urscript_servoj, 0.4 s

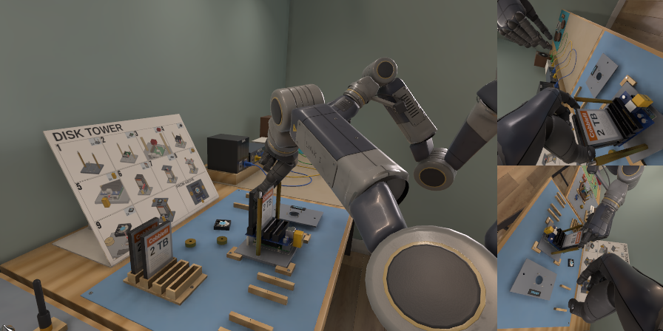R joints 44 37 -34 113 53 -99 -61, 482 -209 206, 45 -14 -88, 30 95 0, 16, tips 16 25 124, 15 69 125, 6 43 74, -10 40 66, -22 39 59. L joints 23 50 -59 89 55 -68 -55, 551 -3 139, 48 0 -88, -1 100 0, 47, tips 12 -5 124, 15 -89 125, 6 -45 63, -10 -43 56, -22 -42 51. Torso joints 586. Base. Camera 339 552 362, 41 -87 -27, -90 -43 2
servoj([0.7634, 0.6431, -0.5889, 1.9752, 0.9300, -1.7277, -1.0585]) # right
rq_move(213) # right
set_thumb([0.016, 0.025, 0.124]) # right
set_index([0.015, 0.069, 0.125]) # right
set_middle([0.006, 0.043, 0.074]) # right
set_ring([-0.010, 0.040, 0.066]) # right
set_little([-0.022, 0.039, 0.059]) # right
servoj([0.3983, 0.8690, -1.0263, 1.5447, 0.9536, -1.1818, -0.9553]) # left
rq_move(131) # left
set_thumb([0.012, -0.005, 0.124]) # left
set_index([0.015, -0.089, 0.125]) # left
set_middle([0.006, -0.045, 0.063]) # left
set_ring([-0.010, -0.043, 0.056]) # left
set_little([-0.022, -0.042, 0.051]) # left
set_torso([0.586])
set_base([0.000, 0.000, 0.0000])

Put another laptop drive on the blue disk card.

servoj([0.7639, 0.6421, -0.5891, 1.9751, 0.9297, -1.7271, -1.0593]) # right
set_ring([-0.010, 0.041, 0.067]) # right
set_little([-0.021, 0.039, 0.059]) # right
servoj([0.4511, 0.9561, -0.9398, 1.4231, 1.1080, -1.2423, -1.1288]) # left
rq_move(100) # left
set_thumb([0.015, 0.003, 0.124]) # left
set_index([0.015, -0.096, 0.125]) # left
set_middle([0.006, -0.044, 0.072]) # left
set_ring([-0.010, -0.040, 0.062]) # left
set_little([-0.022, -0.039, 0.055]) # left
set_base([0.000, 0.000, 0.0001])
